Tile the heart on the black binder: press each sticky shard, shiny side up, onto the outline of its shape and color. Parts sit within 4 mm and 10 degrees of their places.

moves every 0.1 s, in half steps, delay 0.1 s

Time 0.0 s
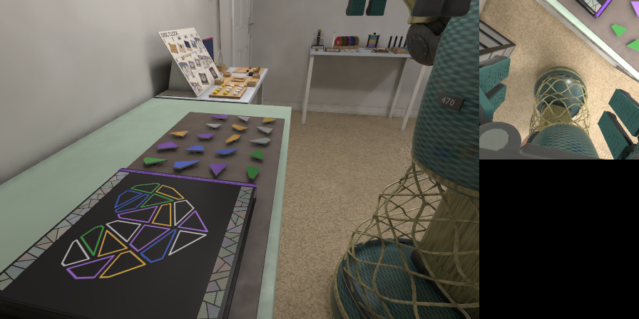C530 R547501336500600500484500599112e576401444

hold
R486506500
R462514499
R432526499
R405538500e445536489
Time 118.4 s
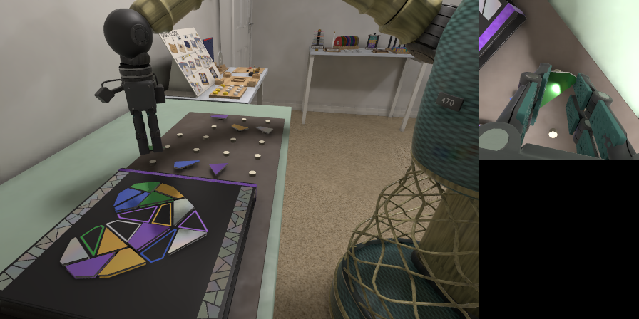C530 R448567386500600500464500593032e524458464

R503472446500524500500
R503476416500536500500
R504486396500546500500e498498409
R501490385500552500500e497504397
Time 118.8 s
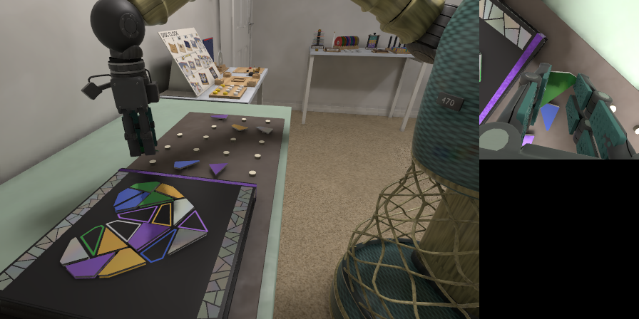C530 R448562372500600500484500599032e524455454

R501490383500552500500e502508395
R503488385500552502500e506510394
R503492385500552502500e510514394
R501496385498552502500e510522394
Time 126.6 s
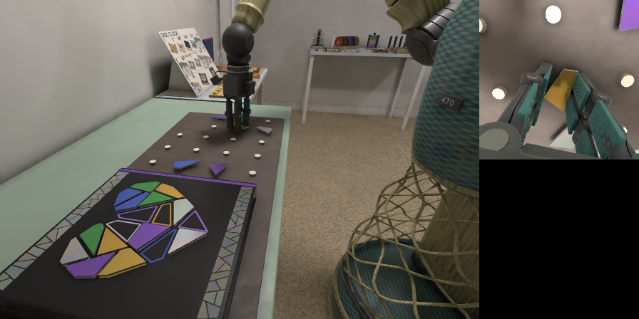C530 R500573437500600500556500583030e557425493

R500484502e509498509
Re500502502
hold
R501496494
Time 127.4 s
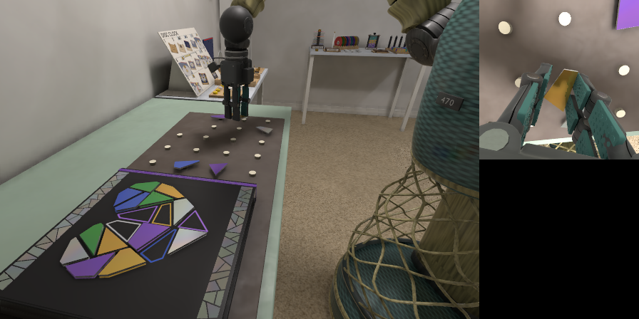C530 R498564432500600500559500581030e559422492

R469496385500522500500e460504404
R469494383498524500500e466504403
R469490383498524500500e470506403
R467488381498522502500e474508404
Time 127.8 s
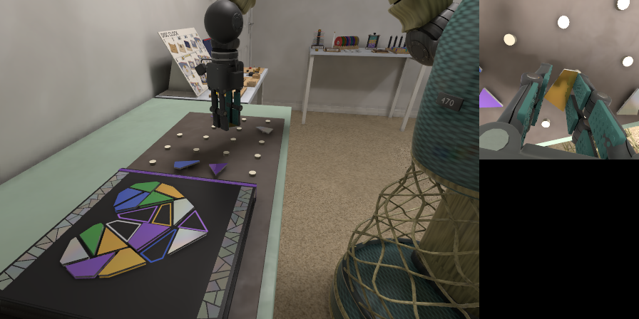C530 R492562408501600501571499570030e551422471

R467492383498522502500e476512404
R469494383500522502500e478516404
R469496383500522500500
R467496385498524500500
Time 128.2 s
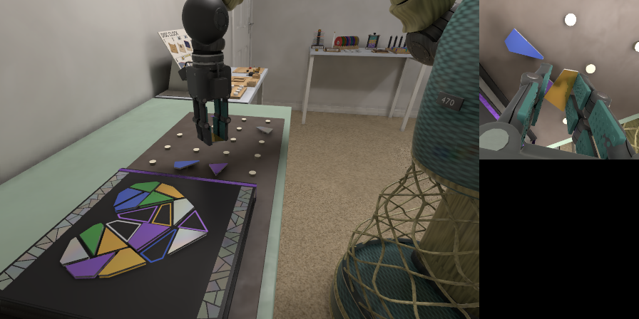C530 R485560382500600500582499557030e546424449

R469498385498524502500e486528405
R469498385500522502500e488532408
R469500383500522502500e488538406
R469504385498522502500
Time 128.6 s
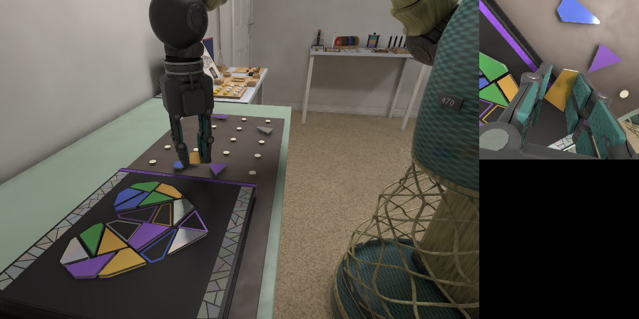C530 R478560357501600500591499542030e542431428

R469506395498520502500
R474506408500518502500
R481506433500514502500e495534447
R487508458498508502500
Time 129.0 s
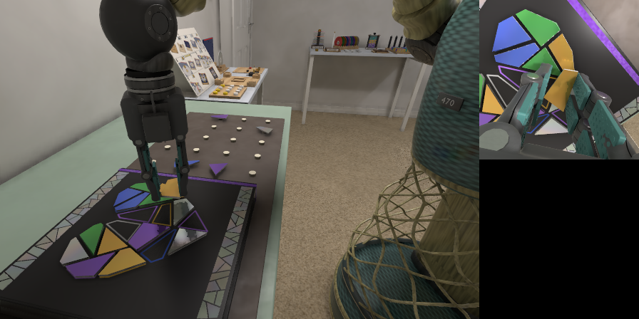C530 R472561334501600500596499527030e541440409

R494508483498504500500
R499508496
R500506500
R500504502
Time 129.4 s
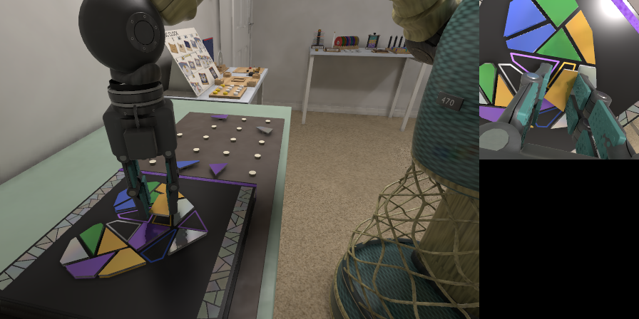C530 R470563328500600500597500523030e540444405

hold
hold
hold
R500510502
R501518504
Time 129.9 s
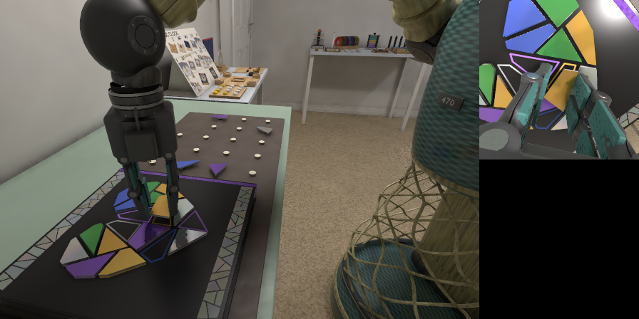C530 R470563328500600500597500523030e539444405

R501516504
R500508502500500502510
R500502500500500500508
hold
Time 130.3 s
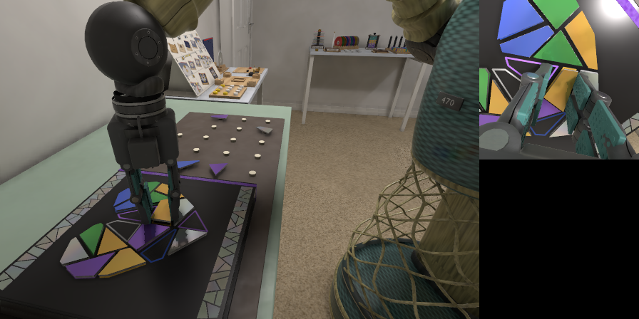C530 R470566329500600500597500523030e539445404

hold
hold
R500494500
R503488504502500500500
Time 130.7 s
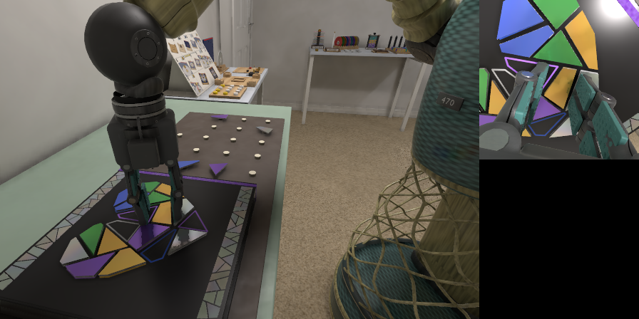C530 R470566329501600500597500523038e539445404

R519488525515500496500
R535494541527500493500
R526502530521500495500
R511508509
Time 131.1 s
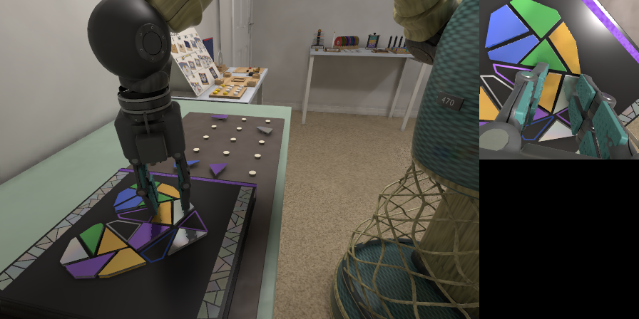C530 R474565334503599510597495523038e542443402

R501518504e492512499
R500522500e490514499
R502522500
hold
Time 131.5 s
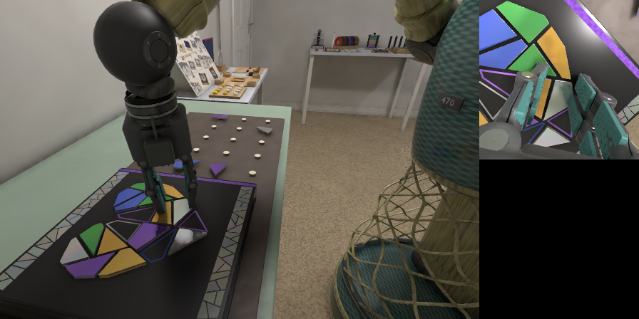C530 R475566335503599512597494523038e542443401

hold
hold
R506492501
R505468505503498496513
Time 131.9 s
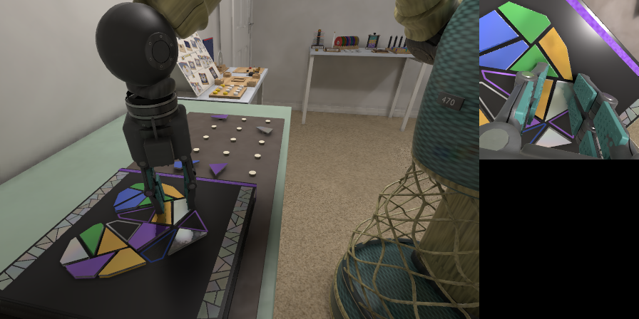C530 R474566335502599511597495523038e542443401

R505466525496492499500
R505478553488482502500e496462576
R505490585484470502500e487460615
R508494610484460502500e486464639
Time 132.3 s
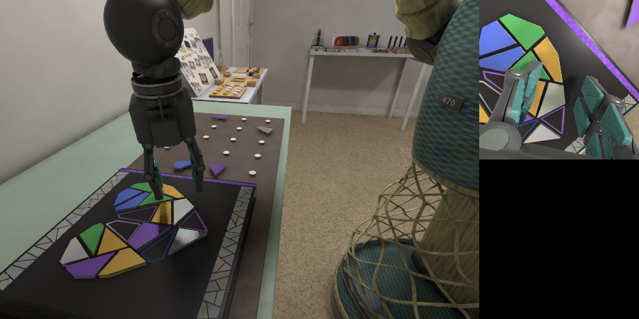C530 R476561340501600508596496529052e543437409

R511494618488456500500
R511496620496456499500
R509498620500458498500e499486613
R511502618502458498500e499494615
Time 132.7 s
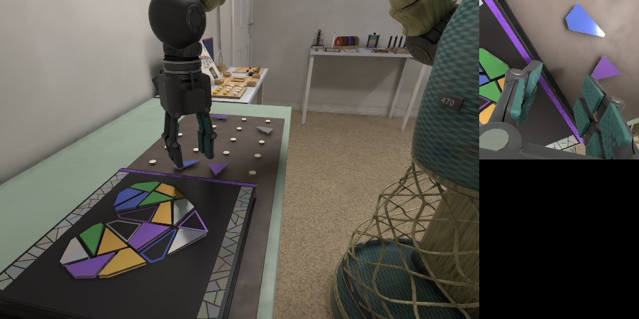C530 R477560365499600499582501558052e541430437

R510502620502458500500e505498616
R508502622502458500500
R509504620502456498500
R509506620502456498500e515512615
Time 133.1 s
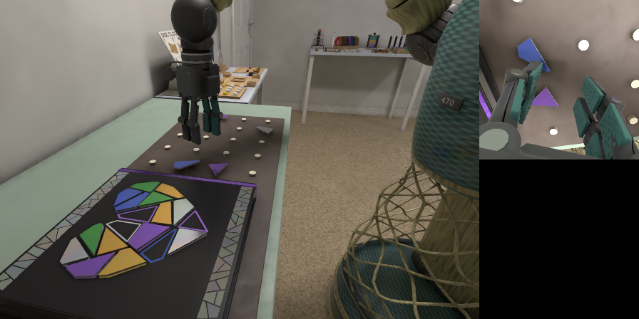C530 R480560392499600499559501581052e543429463

R509506620500458500500e519516617
R511506620500458500500e525518616
R511506618502458500500e530522613
R511510620502458500500e532528609
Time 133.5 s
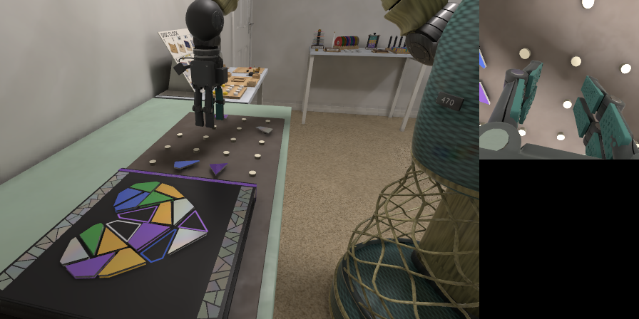C530 R482562418500600499530501596052e547432489

R511510620502456498500e538530608
R509512618502458498500e541534602
R510512610502462500500e540536594
R507512598502466500500e538532580
